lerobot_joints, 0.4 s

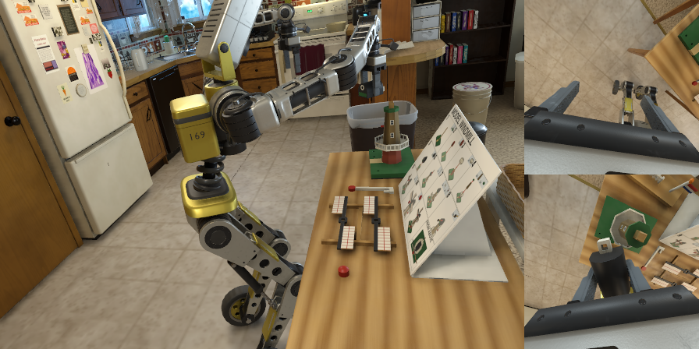R joints 101 -3 -78 45 -91 106 42, 540 4 272, 0 0 -100, 12 -99 0, 49. L joints -16 128 30 99 128 -93 26, 384 340 338, 0 0 -100, 0 -100 0, 110. Torso joints 347. Base. Camera -102 -1128 624, 17 88 -43, 95 -26 -16
{"right_j1.pos": 101.0, "right_j2.pos": -2.6, "right_j3.pos": -77.7, "right_j4.pos": 44.7, "right_j5.pos": -90.7, "right_j6.pos": 105.9, "right_j7.pos": 41.5, "right_grip.pos": 45, "left_j1.pos": -15.8, "left_j2.pos": 128.2, "left_j3.pos": 30.3, "left_j4.pos": 99.2, "left_j5.pos": 127.7, "left_j6.pos": -92.8, "left_j7.pos": 25.7, "left_grip.pos": 100, "t1.pos": 346.7, "forward.pos": 0.0, "left.pos": 0.0, "turn_left.pos": 0.0}

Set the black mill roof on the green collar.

{"right_j1.pos": 101.7, "right_j2.pos": -2.1, "right_j3.pos": -78.3, "right_j4.pos": 38.3, "right_j5.pos": -91.5, "right_j6.pos": 106.0, "right_j7.pos": 51.9, "right_grip.pos": 34, "left_j1.pos": -15.8, "left_j2.pos": 128.2, "left_j3.pos": 30.3, "left_j4.pos": 99.2, "left_j5.pos": 127.7, "left_j6.pos": -92.8, "left_j7.pos": 25.7, "left_grip.pos": 100, "t1.pos": 346.7, "forward.pos": -0.1, "left.pos": 0.0, "turn_left.pos": 0.0}
